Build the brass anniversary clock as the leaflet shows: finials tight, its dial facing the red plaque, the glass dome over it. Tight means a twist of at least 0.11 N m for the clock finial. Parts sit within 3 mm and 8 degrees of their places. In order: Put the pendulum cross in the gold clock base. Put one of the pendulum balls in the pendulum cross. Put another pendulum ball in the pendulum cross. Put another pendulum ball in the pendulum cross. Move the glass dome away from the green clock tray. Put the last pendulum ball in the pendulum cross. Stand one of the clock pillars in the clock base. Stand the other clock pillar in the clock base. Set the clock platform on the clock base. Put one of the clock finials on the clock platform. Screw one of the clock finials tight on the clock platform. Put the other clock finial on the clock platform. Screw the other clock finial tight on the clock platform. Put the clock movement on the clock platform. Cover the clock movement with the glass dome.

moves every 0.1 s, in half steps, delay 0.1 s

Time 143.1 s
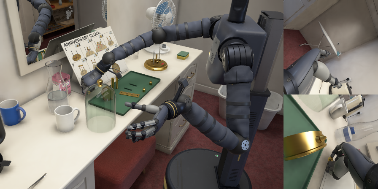C531 R434687565466591523444500417005t517533606i518561607m507543568r490541560l479541554e527617613 L494619418401488489490490599096t515512623i521394624m504394625r487393622l472396602e601672455

R522480528e501468554
R532474545500504500500
R541472556500508500500
R549466566500512498500t500502499i500497499
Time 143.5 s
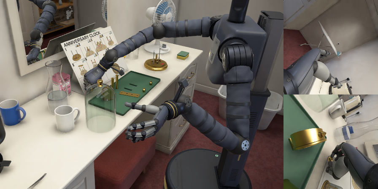C531 R440682571467591523443500418005t517533606i518561607m507543568r490541560l479541554e529610628 L494619418401488489490490599096t515512623i521394624m504394625r487393622l472396602e601672455

R554464575500514498500m500501499
R558464579502518498500t501503499i501496499r499501499l500500499
R561466581502520496500m500501498r499501498
R561466581502520496500m500500498e549468580
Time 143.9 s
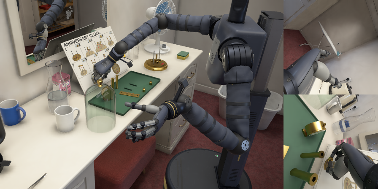C531 R453674590471591528432501426005t518533606i518560608m507544567r490541559l478541554e537603648 L494619418401488489490490599096t515512623i521394624m504394625r487393622l472396602e601672455

R559468583502520496500t500504499i500496498r500501498l500500499e550470572 Le500500502
R561470583502522496500e554476569
R561472583502524496500e557482563
R561470583502524496500e563480562
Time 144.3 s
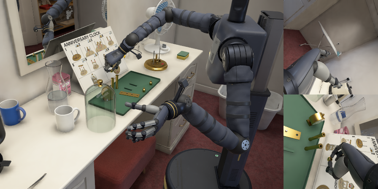C531 R467667608477591534421503438004t518533606i518560607m507544565r490542558l478541553e549597663 L494619418401488489490490599096t515512623i521394624m504394625r487393622l472396602e601672455

R563474584502524496500e564484556
R561474583502524496500
R561474583500524496500
R563478586500524496500
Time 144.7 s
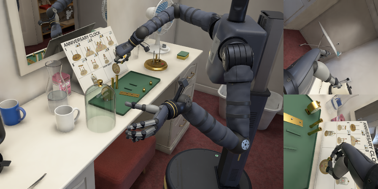C531 R481662626485592537412505453004t518533606i518560607m507544565r490542558l478541553e564595675 L494619418401488489490490599096t515512623i521394624m504394625r487393622l472396602e601671456

R563478586502524496500
R563482584502524496500
R563484584500524496500
R563486584500524496500
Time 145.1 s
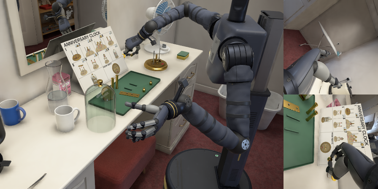C531 R493658642493592540406507467004t518533606i518560607m507544565r490542558l478541553e582595683 L494619418401488489490490599096t515512623i521394624m504394625r487393622l472396602e601671456

R565490584502522496500
R567496584502520496500
R567502584500520496500t500503499i500497499
R567510580500518496500t500502499i500498499m500500501r500500501l501500501
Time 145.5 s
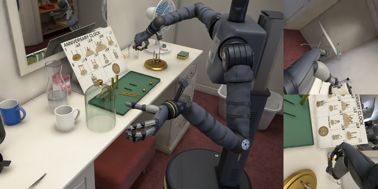C531 R508656660501591540402509483004t518533607i518560607m507544565r490542558l478541553e602597687 L494619418401488489490490599096t515512623i521394624m504394625r487393622l472396602e601671456

R566520576500516498500m500500502r500499502
R561536567500514498500e575516494
R555550557500510498500l500500501e563516491
R545556540500506498500e547510494
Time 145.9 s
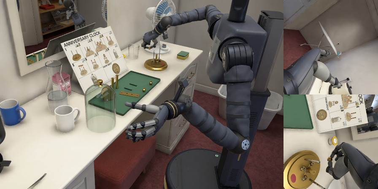C531 R524664677508592540401511495004t517533606i518560608m507544567r490541560l479541554e618600686 L494619418401488489490490599096t515512623i521394624m504394625r487393622l472396602e601672455

R536554525e531506495
R531548515
R525540510
R514534505
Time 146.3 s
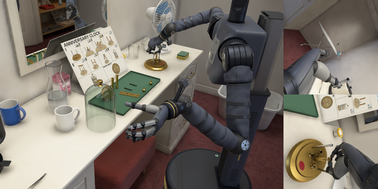C531 R530673681508591540401511496004t517533606i518560608m507544567r490541560l478541554e623601685 L494619418401488489490490599096t515512623i521394624m504394625r487393622l472396602e601672455

R504528502
R500516500
hold
hold
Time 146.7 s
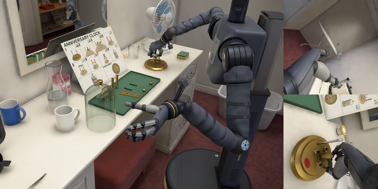C531 R531678682509591540401511496004t517533606i518560608m507544567r490541560l478541554e623601685 L494619418401488489490490599096t515512623i521394624m504394625r487393622l472396602e601672455

hold
R498500500498500504500
R498502502493500507500
R500506502493500507500
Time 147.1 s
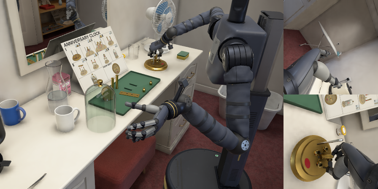C531 R531678682507592539401509496004t517533606i518560608m507544567r490541560l478541554e624601685 L494619418401488489490490599096t515512623i521394624m504394625r487393622l472396602e601672455

R502508500
R500508500
R500508500
R500508500
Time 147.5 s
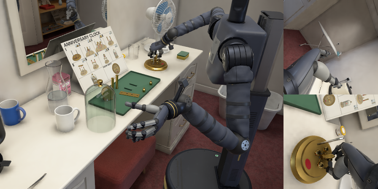C531 R531680682504593536400506496004t517533606i518560608m507544567r490541560l478541554e624601685 L494619418401488489490490599096t515512623i521394624m504394625r487393622l472396602e601672455

R500508500500500502500
R500506500
hold
hold
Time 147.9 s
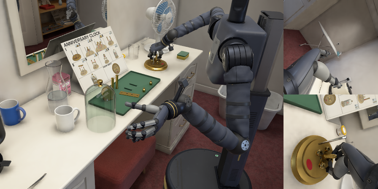C531 R531681682504593536400506496004t517533606i518560608m507544567r490541560l478541554e624601685 L494619418401488489490490599096t515512623i521394624m504394625r487393622l472396602e601672455

Rm500500501
Rt500501500i500499500
Rt500499500i500501500m500500499
Rt500497501i500502500m500500499
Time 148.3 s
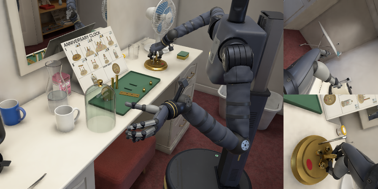C531 R531681682504593536400506496004t517533607i518560608m507544568r490541560l478541554e624601685 L494619418401488489490490599096t515512623i521394624m504394625r487393622l472396602e601672455

Rt500497501i500503500
Rt500498500
R500498500
R496486496
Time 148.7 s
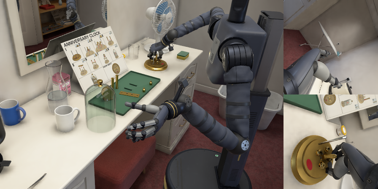C531 R531681682504593536400506496008t518530607i518563608m507544567r490541560l478541554e624601685 L494619418401488489490490599096t515512623i521394624m504394625r487393622l472396602e601672455

R495472492
R493462489m500500503r500500502l500500502
R493458489i500501500m500500505r500498503l501498503
R493458489m500500506r500498503l501499504
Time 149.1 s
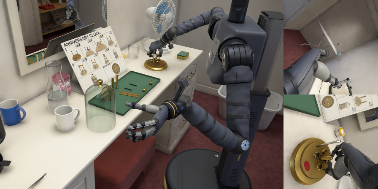C531 R529674680504593536400505496009t518530607i518563608m507544569r490541561l478540556e625601685 L494619418401488489490490599096t515512623i521394624m504394625r487393622l472396602e601672455

R493456489r500499503l501499503
R491448487
R491444487498500500500m499500501r500500502l500500501
R486452481r500500502l500500501
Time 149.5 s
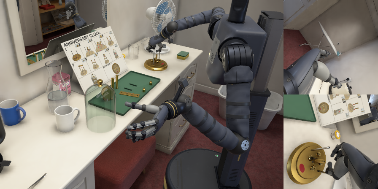C531 R528665677503593536400505496009t518530607i518564608m507544573r490540564l479539559e625601685 L494619418401488489490490599096t515512623i521394624m504394625r487393622l472396602e601672455

R482468474498500500500m500500501
R488484481r500501501
hold
hold
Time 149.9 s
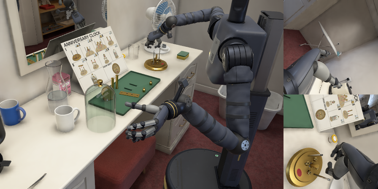C531 R525659673504594535400506496009t517530607i518564608m506544574r490540566l479539560e622600685 L494619418401488489490490599096t515512623i521394624m504394625r487393622l472396602e601672455

hold
Rt500500501i499501502m500500501
Rt501494508i499509511m499501512
Rt501482516i500525517m498514534
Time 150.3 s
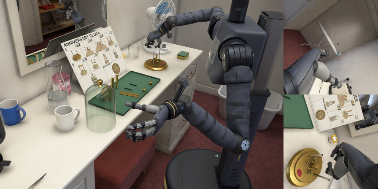C531 R525659674504594535400506496011t518529609i517566612m506543577r490540566l479539560e622600685 L494619418401488489490490599096t515512623i521394624m504394625r487393622l472396602e601672455

Rt500468516i504535513m497536546
Rt498468509i504529505m501557537
Rt498475501i506514500m502544517
Rt498488498i504505499m502527502
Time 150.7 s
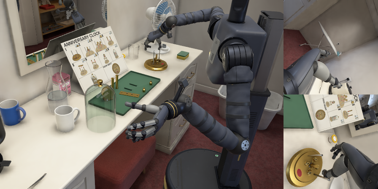C531 R525659674504594535400505496083t517496625i520602625m505587625r490540566l479539560e622600685 L494619418401488489490490599096t515512623i521394624m504394625r487393622l472396602e601672455

Rt498495499i503503500m501512500
hold
Rt499499500i500502500
Rm500501500
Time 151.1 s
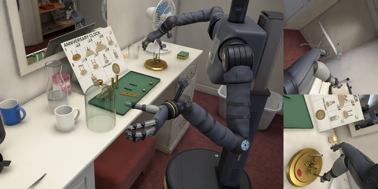C531 R525659674504594535400505496096t515488623i524606624m506606626r490540566l479539560e622600685 L494619418401488489490490599096t515512623i521394624m504394625r487393622l472396602e601672455

hold
hold
R495484492t500508501i500492501m500492500
R489466483498500500500t500512501i500488501m500488500
R479460464496500500500t500514501i500488500m500488500
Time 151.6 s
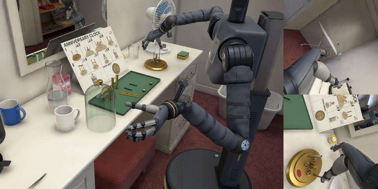C531 R524654671504594534400505496086t515495624i524595627m506597625r490540566l479539560e621600686 L494619418401488489490490599096t515512623i521394624m504394625r487393622l472396602e601672455

R468462447494500499500t500510501m500488500
R456468430494500499500i500492499m500488500
R449474417492500501500i500488500m500488500
R445484411490500501500t500501498i500487500m500488500e408478496
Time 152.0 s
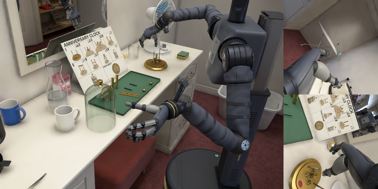C531 R514648655503596529400504495064t515504625i524583625m506583625r490540566l479539560e607598687 L494619418401488489490490599096t515512623i521394624m504394625r487393622l472396602e601672455

R445492411488498501500t500507499i500488500m500488500e407472490
R445498411488498501500t500509500i500488500m500488500
R445502409486500501500t500510500i500489500m500493500
R445506409486500501500t500511500i500495500m500494500
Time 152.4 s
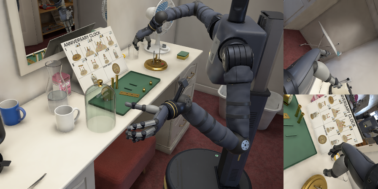C531 R503648637503598521400504494044t515512625i524570625m506571626r490540566l479539560e586593684 L494619418401488489490490599096t515512623i521394624m504394625r487393622l472396602e601672455

R445508411486498503500t500511500i500496500m500496500
R445510411486498503500t500511500
R445512411488500503500t500504499i500496499m500496499e417492459
R447516411488500501500t501513496i499492498m500493497r500500497l500500498
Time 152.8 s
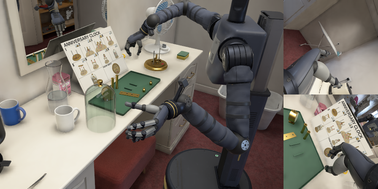C531 R491650618501599511400502493027t515524625i524566625m506566625r490540566l479539560e567591676 L494619418401488489490490599096t515512623i521394624m504394625r487393622l472396602e601672455

R447518411488498501500t500503499i500499500m500499499r500499500l501500500
R447520413488498503500t501510498i500498499m500498499r500500499l500500499
R451522420490500503500t499497502i501505501m500505502r500500502l500500501
R456522428492500501500
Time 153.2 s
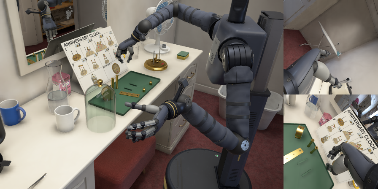C531 R478655597501600502400501493019t515530623i524565624m506565625r490540566l479539559e551594665 L494619418401488489490490599096t515512623i521394624m504394625r487393622l472396602e601672455

R463524439494500501500r500500501e454512454
R472524453m500501500e465508461 Le502498500
R481520468t500499500
R489512483
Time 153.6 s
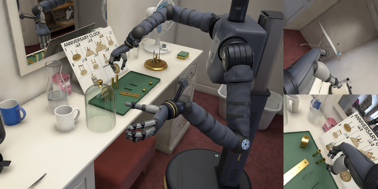C531 R473660587500600500400500492025t515527624i524567625m506567625r490540566l479539560e542596656 L494619418401488489490490599096t515512623i521394624m504394625r487393622l472396602e601672455

hold
hold
R502500502
hold
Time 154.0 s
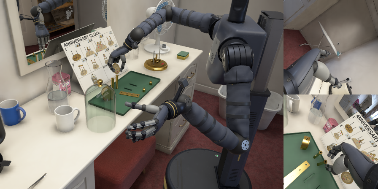C531 R472660587500600500400500493025t515527624i524567625m506567625r490540566l479539560e542597655 L494619418401488489490490599096t515512623i521394624m504394625r487393622l472396602e601672455

hold
R500516500
R500532500
R500540500
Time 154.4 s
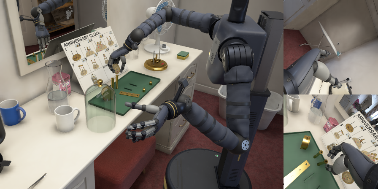C531 R472664587500600500400500493025t515527624i524567625m506567625r490540566l479539560e542598655 L494619418401488489490490599096t515512623i521394624m504394625r487393622l472396602e601672455

R500538500
R500532500
R502522500
R502512500
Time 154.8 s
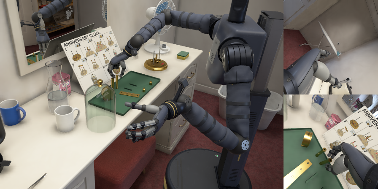C531 R473670587500600500400500493025t515527624i524567625m506567625r490540566l479539560e541602654 L494619418401488489490490599096t515512623i521394624m504394625r487393622l472396602e601672455

R500504500
hold
R500500500
Rt500504500i500497500m500496500
Rt500505500i500496500m500495500
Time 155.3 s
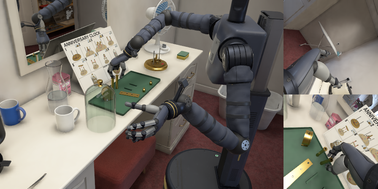C531 R472671587500600500400500492022t515528624i524565625m506565625r490540566l479539560e541603654 L494619418401488489490490599096t515512623i521394624m504394625r487393622l472396602e601672455

hold
Rt500504500i500496500m500495500
Rt500504500i500496500m500495500
Rt500504500i500496500m500495500
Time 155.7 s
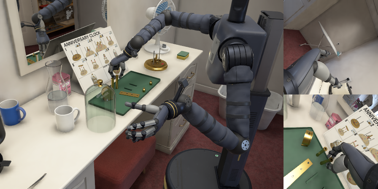C531 R472671587500600500400500493012t515533624i524561625m506560625r490540566l479539560e541603654 L494619418401488489490490599096t515512623i521394624m504394625r487393622l472396602e601672455

Rt500504500i500496500m500495500
Rt500504500i500496500m500495500
Rt500499500i499495500m500499500
Rt500503499i499499500m500499499
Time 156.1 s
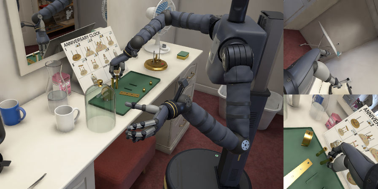C531 R472671587500600500400500493007t515534625i524557626m506556626r490540566l479539560e541603654 L494619418401488489490490599096t515512623i521394624m504394625r487393622l472396602e601672455

Rt501508497i499498499m500497498r500500498l500500499
Rt501511496r500500497l501500497
Rt501508498
Rt501508498i499496498m499496498r500500497
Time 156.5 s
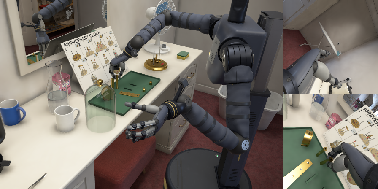C531 R472671587500600500400500493005t515537624i524558625m506556625r490540563l479539557e541603654 L494619418401488489490490599096t515512623i521394624m504394625r487393622l472396602e601672455

Rt501512496i499493497m499493497r500500497l500500498
Rt501513496l500500498
R500496500r500500497l501501498
R500492500r500500497l501501498
R500486500
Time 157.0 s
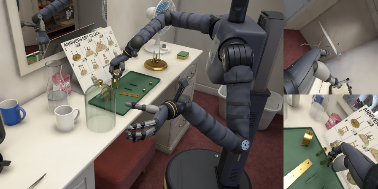C531 R472670587500600500400500493004t515537624i524558625m506555625r490540559l479540554e541602655 L494619418401488489490490599096t515512623i521394624m504394625r487393622l472396602e601672455

R500480500i498493498r500501497l500500498
R500474500e502478504
R500472500
R502480500r499501499l500501499
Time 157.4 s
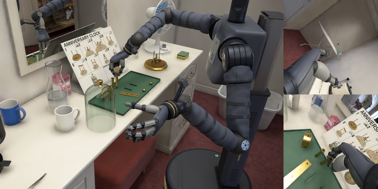C531 R472664587500600500400500492004t515538624i524558625m506555625r490541557l479540552e542599655 L494619418401488489490490599096t515512623i521394624m504394625r487393622l472396602e601672455

hold
hold
Rt500512496r500502499l500501499
hold
R500492498e500492500 L500492500e502490502
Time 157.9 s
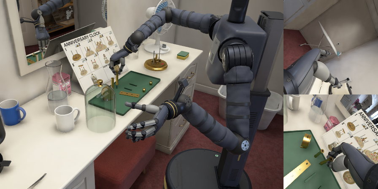C531 R473664587500600500400500493004t515538624i524558625m506555625r490542556l478542551e542599655 L494619418401488489490490599096t515512623i521394624m504394625r487393622l472396602e601672455

R500476500e500478500 L500476500e502474502
R500460500e500462500 L502462500e500462502
R500450500e502456502 L502452500e496458496
R500448500e502456502 L500448500e495456494
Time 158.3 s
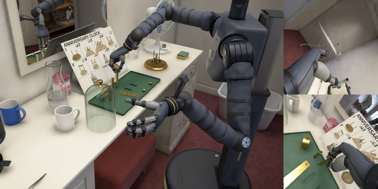C531 R472656587500600500400500493004t515538624i524558625m506555625r490543556l478542551e542592655 L494611418401488489490490599096t515512623i521394624m504394625r487393622l472396602e601665455

R500452500e502456502 L500452500e496456496
R500458500e500458500 L500458500e500458500
R500460500e500458500 L500460500e500460502
R500462500e500460500 L500462500e502460502
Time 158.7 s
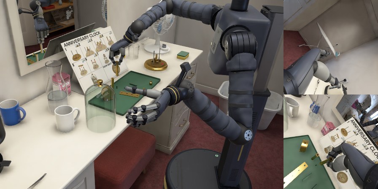C531 R472648587500600500400500493004t515538624i524558625m506555625r490543556l478542551e542582655 L494602418401488489490490599096t515512623i521394624m504394625r487393622l472396602e600655454

R500460500e500458500 L500460500e500460502
R500462500e500460500 L500464500e502460502
R500474500e500468500 L502474500e507466507
Le507482507
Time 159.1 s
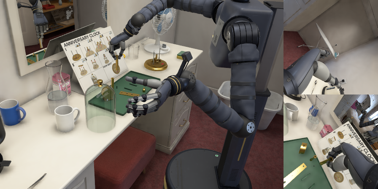C531 R472640587500600500400500492004t515538624i524558625m506555625r490543556l478542551e542574655 L494594418401488489490490599096t515512623i521394624m504394625r487393622l472396602e601647455

hold
R500500500
hold
hold
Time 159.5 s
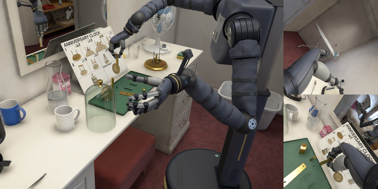C531 R472639587500600500400500493004t515538624i524558625m506555625r490543556l478542551e542574655 L494594418401488489490490599096t515512623i521394624m504394625r487393622l472396602e601647455

R513496517
R527492536
R537488555500498500500
R545484566
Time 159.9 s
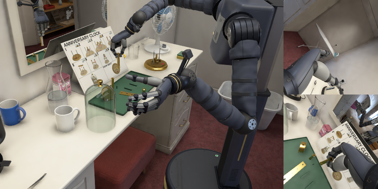C531 R476638592500600500400500492004t515538624i524558625m506555625r490543556l478542551e547573662 L494594418401488489490490599096t515512623i521394624m504394625r487393622l472396602e601647455

R554480579498498502500e575488567
R559478587498496502500e590484570
R563478590500496500500t500514495i498491496
R563480590500496500500t500515494
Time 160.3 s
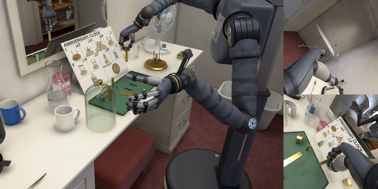C531 R490634612499600499401499490004t515538624i524557625m506555625r490543556l478542551e566571676 L494594418401488489490490599096t515512623i521394624m504394625r487393622l472396602e601646456

R561480589500496500500t501517494i498490496m500493497
R560482591500496500500t502518493m500492496
R562484592
R562488592500496500500
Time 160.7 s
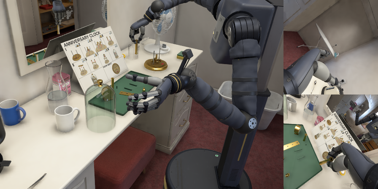C531 R501630629498600499401498487003t514538624i524557625m506555625r490543556l478542551e591571685 L494594418401488489490490599096t515512623i521394624m504394625r487393622l472396602e602646455

R562492592
R562496592498496500500
R562500592498496500500e607516493
R560504591500496500500e600522486
